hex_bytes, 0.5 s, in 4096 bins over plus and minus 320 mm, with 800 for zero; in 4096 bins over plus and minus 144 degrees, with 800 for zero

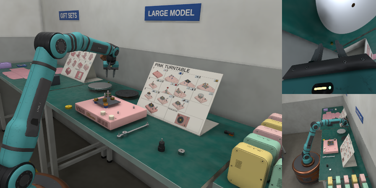R -227 368 1602, -12 90 41, -98 -3 -21, 40. Base. Camera 460, 1 30 95, 100 -3 0

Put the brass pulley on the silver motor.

6B081D99980A8147EAA23800800800
